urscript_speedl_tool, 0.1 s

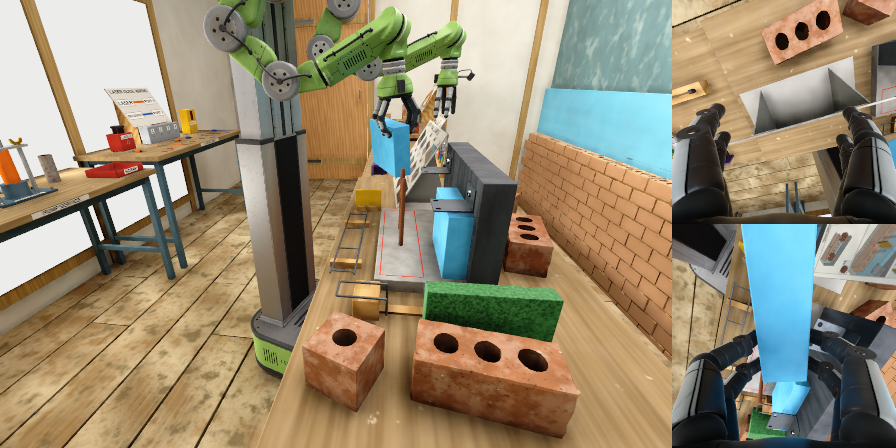R 170 130 956, 10 99 5, 97 -11 22, 45, tips 18 -31 146, 18 30 146, -18 30 146, -18 -30 146. L 411 117 1301, 0 100 0, -46 0 -89, 126, tips 18 74 147, 18 -74 147, -18 -74 147, -18 74 147. Base. Camera 1167, -1 40 92, 100 3 0

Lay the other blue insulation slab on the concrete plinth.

speedl(in_tool([-0.142, 0.048, 0.132, 0.25, -0.07, -0.09]), a=5) # right
rq_move(196) # right
set_thumb([0.000, 0.000, 0.000]) # right
set_index([0.000, 0.000, 0.000]) # right
set_middle([0.000, 0.000, 0.000]) # right
set_ring([0.000, 0.000, 0.000]) # right
speedl(in_tool([0.003, -0.001, 0.002, 0.00, 0.00, 0.00]), a=5) # left
rq_move(0) # left
set_thumb([0.000, 0.000, 0.000]) # left
set_index([0.000, 0.000, 0.000]) # left
set_middle([0.000, 0.000, 0.000]) # left
set_ring([0.000, 0.000, 0.000]) # left
set_base([0.000, 0.000, 0.00])
